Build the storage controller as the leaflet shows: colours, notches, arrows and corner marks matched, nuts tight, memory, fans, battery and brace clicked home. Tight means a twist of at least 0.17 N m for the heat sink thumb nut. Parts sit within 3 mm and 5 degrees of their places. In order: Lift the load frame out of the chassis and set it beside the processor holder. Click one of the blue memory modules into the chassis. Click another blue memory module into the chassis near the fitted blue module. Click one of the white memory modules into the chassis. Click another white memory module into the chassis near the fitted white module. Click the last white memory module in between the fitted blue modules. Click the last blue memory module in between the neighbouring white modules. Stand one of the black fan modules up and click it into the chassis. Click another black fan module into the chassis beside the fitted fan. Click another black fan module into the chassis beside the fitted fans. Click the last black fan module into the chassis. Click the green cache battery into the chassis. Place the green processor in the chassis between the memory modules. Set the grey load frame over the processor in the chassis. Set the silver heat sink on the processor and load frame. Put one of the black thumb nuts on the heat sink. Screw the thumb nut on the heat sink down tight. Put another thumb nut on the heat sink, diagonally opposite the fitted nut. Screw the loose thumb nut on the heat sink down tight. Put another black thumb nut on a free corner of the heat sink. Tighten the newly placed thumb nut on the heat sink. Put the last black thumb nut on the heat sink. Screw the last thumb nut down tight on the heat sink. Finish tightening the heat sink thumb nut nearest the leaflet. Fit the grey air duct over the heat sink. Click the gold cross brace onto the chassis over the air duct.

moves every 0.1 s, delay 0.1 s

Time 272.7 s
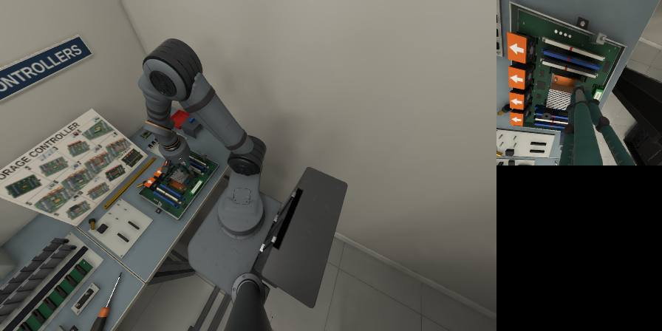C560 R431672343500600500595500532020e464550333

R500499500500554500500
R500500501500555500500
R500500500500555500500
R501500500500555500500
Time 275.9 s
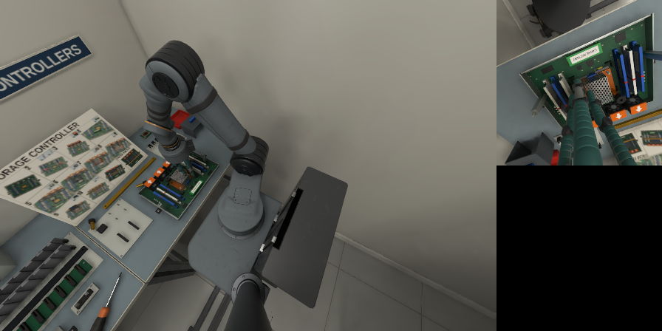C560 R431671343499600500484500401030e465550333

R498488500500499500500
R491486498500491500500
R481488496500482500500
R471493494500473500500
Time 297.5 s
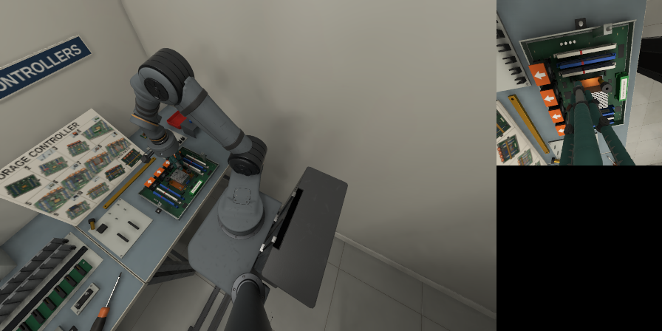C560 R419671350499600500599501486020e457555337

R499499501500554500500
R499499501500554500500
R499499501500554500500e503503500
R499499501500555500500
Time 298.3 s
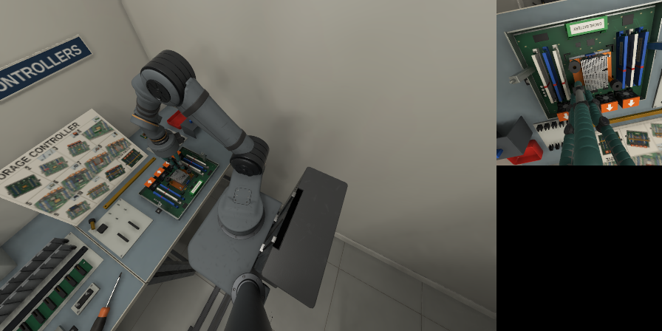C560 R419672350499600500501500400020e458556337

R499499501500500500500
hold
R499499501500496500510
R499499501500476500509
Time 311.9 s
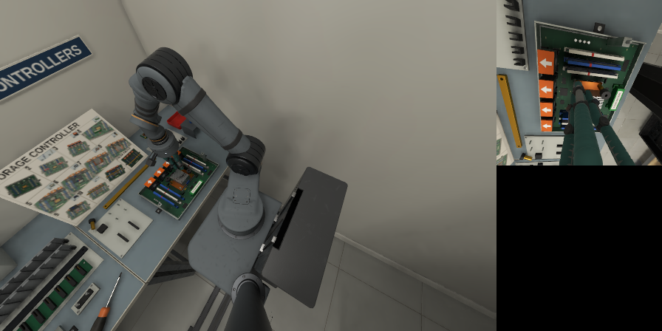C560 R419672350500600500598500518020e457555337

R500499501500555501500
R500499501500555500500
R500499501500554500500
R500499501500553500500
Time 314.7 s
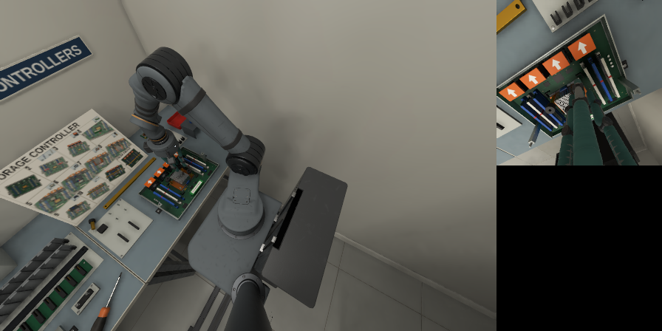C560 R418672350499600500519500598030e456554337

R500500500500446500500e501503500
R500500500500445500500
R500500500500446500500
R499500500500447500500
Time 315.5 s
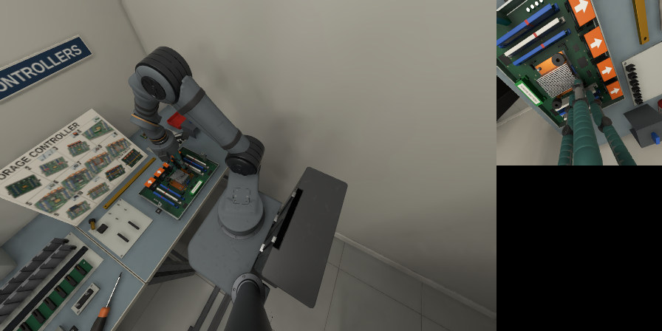C560 R419672350499600500405499530022e456554337

R500500500500551500500
R499500501500555500500e502502500
R499499500500554500500
R499499500500554500500
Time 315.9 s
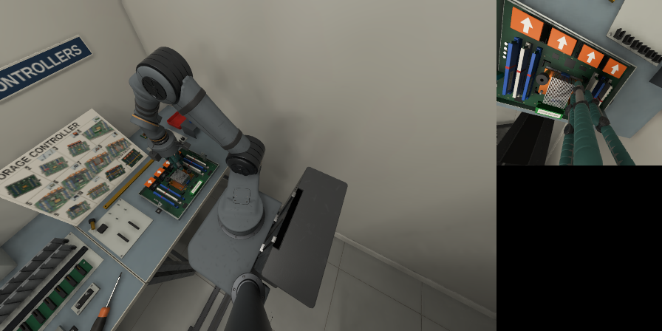C560 R419672350499600500446499584020e457554337

R499499500500555500500
R499499500500554500500
R499499500500554500500
R499499500500554500500e502503500
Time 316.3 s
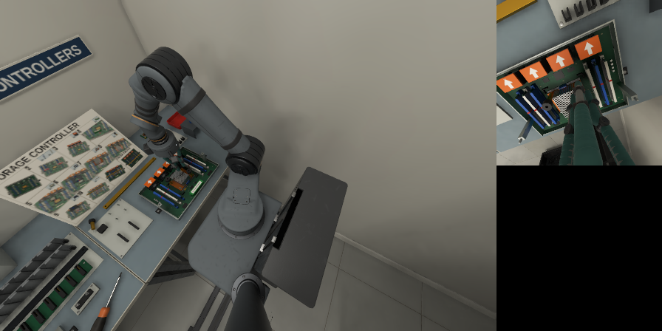C560 R419672350499600500526500597020e456554337

R499499500500554500500
R499499500500555500500
R499499500500554500500
R499499500500554500500
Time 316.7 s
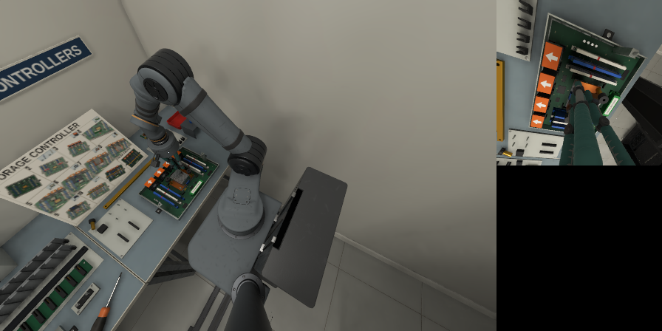C560 R419672350499600500593500536020e457555337

R499499501500554500500
R499499501500554500500
R499499501500554500500e503502500
R499499501500554500500
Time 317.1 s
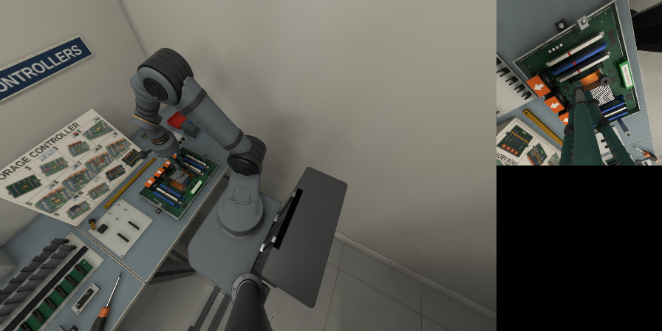C560 R419672350499600500590501456020e457555337

R499499501500554500500
R499499501500554500500
R499499501500554500500
R499499501500551500500e502503500
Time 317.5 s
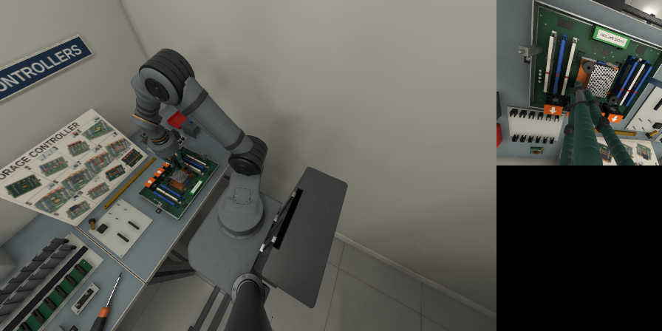C560 R419672350499600500529500404020e458555337

R499499501500532500500
R499499501500511500500
hold
hold
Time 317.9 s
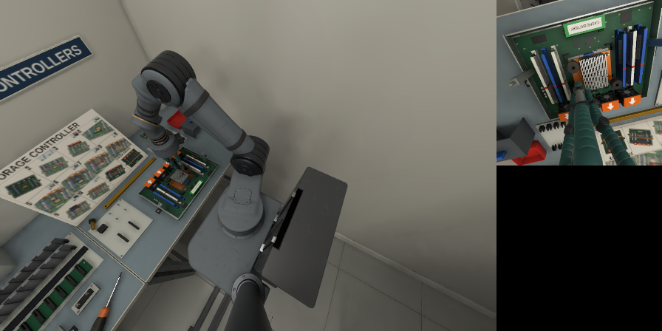C560 R419672350499600500501500400020e458556337

R499499501500476500510
R499499501500453500509
R499499501500446500500
R501500501500446500500
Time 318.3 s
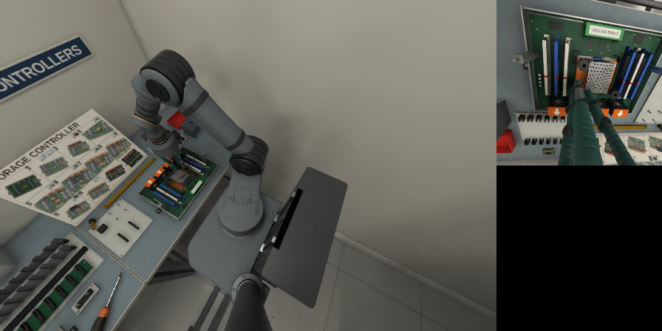C560 R418672350499600500553501415029e458555337

R501500500500445500500
R501500500500445500500
R500500499500445500500
R500500500500446500500
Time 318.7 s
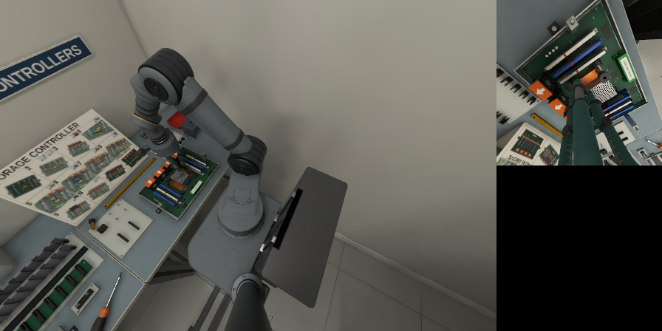C560 R418672350499600500598501482029e457555337

R500500500500446500500
R500500500500446500500e501502500
R500500500500446500500
R501500500500446500500
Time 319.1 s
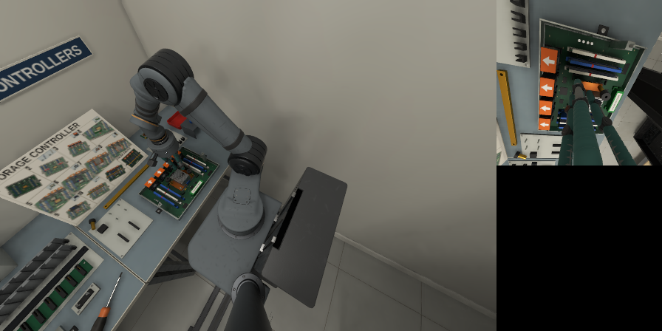C560 R418672350499600500580500560029e457555337

R500500500500445500500
R499500500500445500500
R500500500500446500500
R500500500500446500500
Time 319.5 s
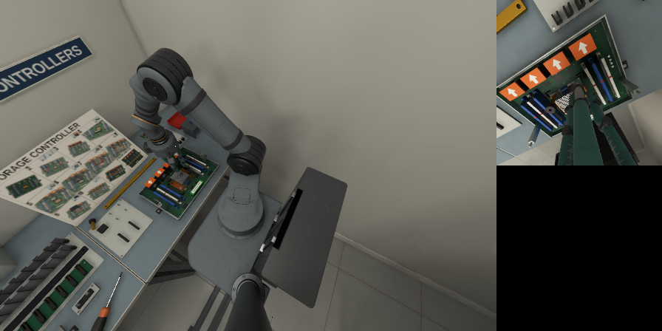C560 R419672350499600500508500600029e457555337

R500500500500446500500
R500500500500445500500e501503500
R500500500500446500500
R501500500500446500500
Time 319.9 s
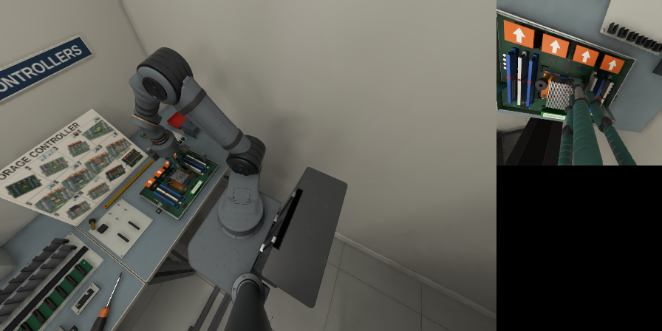C560 R418672350499600500433499574029e457555337

R500500500500446500500
R499500500500453500483
R500500500500491500500
R501500500500532500500
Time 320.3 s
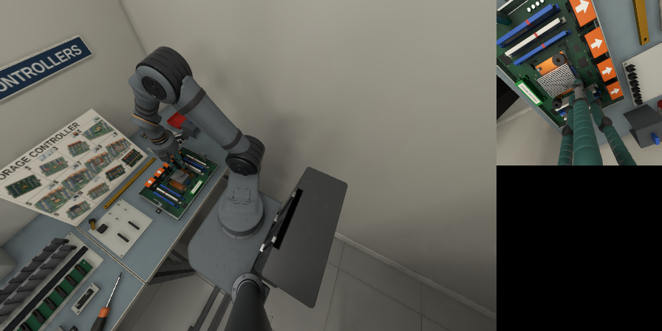C560 R418672350499600500404499529025e457554337

R500500500500551500500
R499500501500554500500e502502500
R499500501500555500500
R500500501500555500500
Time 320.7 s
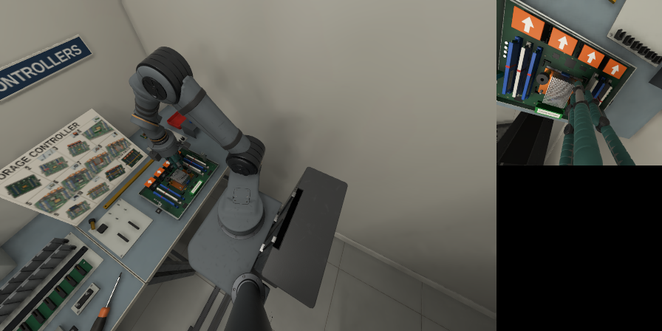C560 R418671350499600500454499589020e457554337

R499500500500555500500
R499500500500554500500
R499500500500554500500
R499500500500554500500e502502500
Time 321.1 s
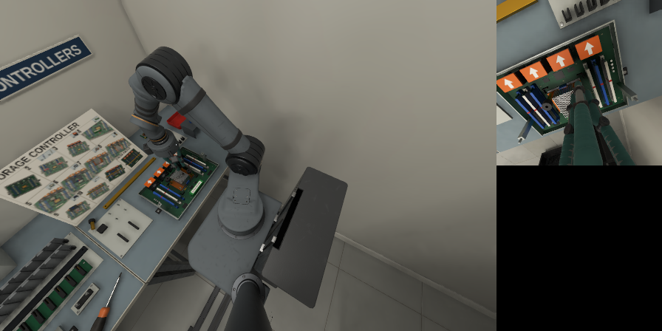C560 R418672350499600501535500594020e456554337

R499499500500554500500
R499499500500554500500
R499499500500554500500
R499499500500555500500
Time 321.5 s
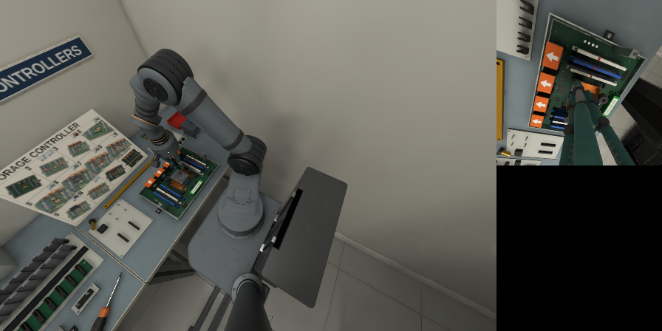C560 R419672350500600500588500547020e457555337

R499499500500555500500
R499499500500555500500e502503500
R499499500500554500500
R499499501500555500500
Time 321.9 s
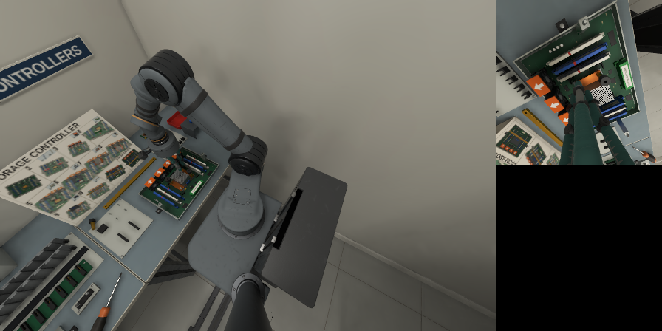C560 R419672350500600500591500458020e457556337

R499499501500555500500
R498499501501556500500
R498499501501556500500
R499499501500553500500
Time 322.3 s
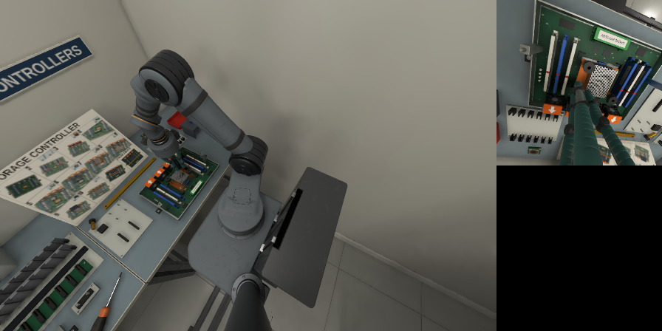C560 R418672350500600500532501405020e457556337

R500499501500535500500
hold
hold
hold
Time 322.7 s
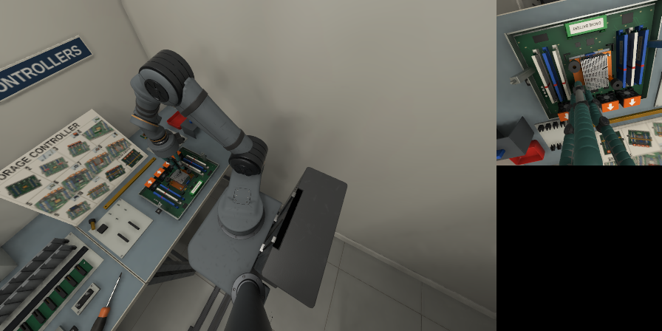C560 R419672350500600500502500400020e457556337

R499499500500515501500
R499499500500527501500e503502500
R499499500500521500500
R498499501501509500500
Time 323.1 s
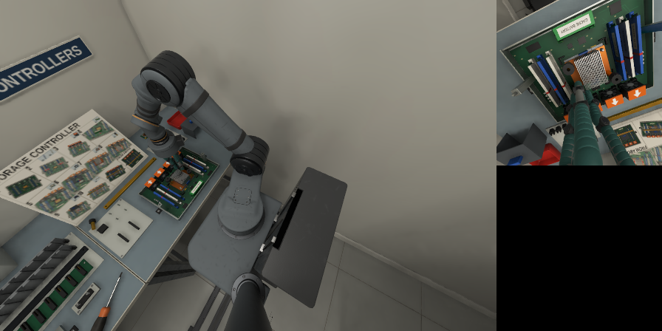C560 R419672350500600500478500402020e458556337

hold
hold
R499499501500501501510
hold
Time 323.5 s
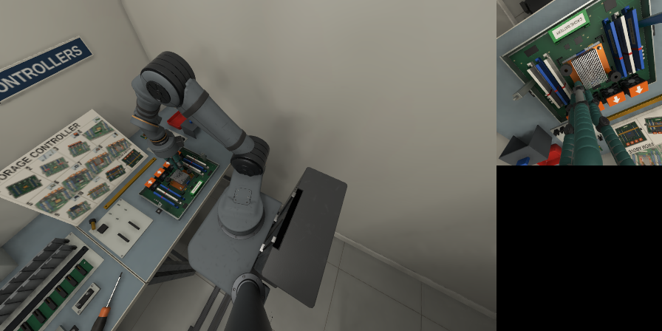C560 R419672350499600500476500403021e458556337

hold
hold
hold
hold
R500494500
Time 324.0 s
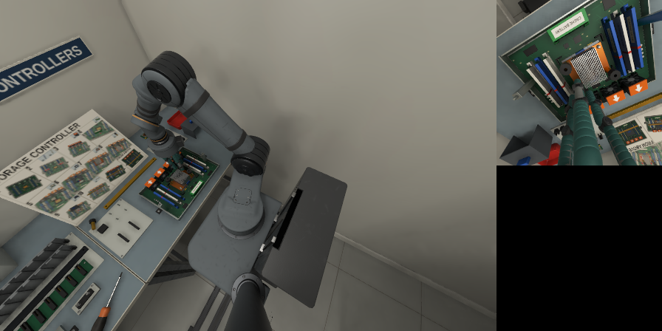C560 R418672350499600500475500403030e458556337

R499487499500499500504
R493478496500494500500
R486474491501487500500
R475483483502476500500
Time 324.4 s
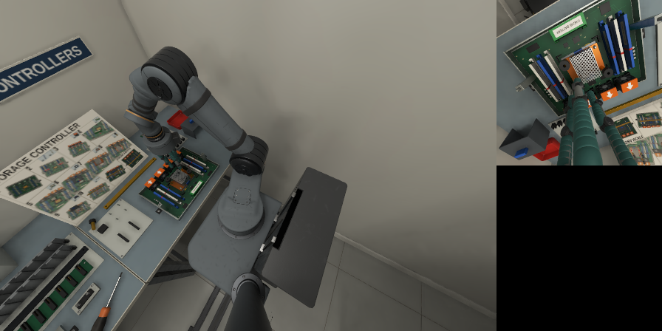C560 R415663348498600501485501401034e460552334

R466495476502467500500
R462501473503463500500
R461501473503463500500
R462500473503463500500
